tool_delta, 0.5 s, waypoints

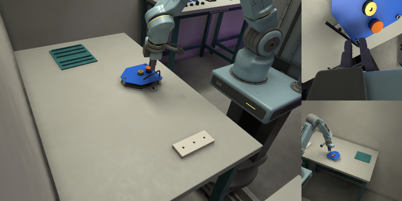R 33 445 768, -6 98 17, -23 -18 96, 14. Base. Camera 543, 4 62 78, 100 -6 0

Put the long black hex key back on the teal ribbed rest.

R513509506462481586500 B500500500
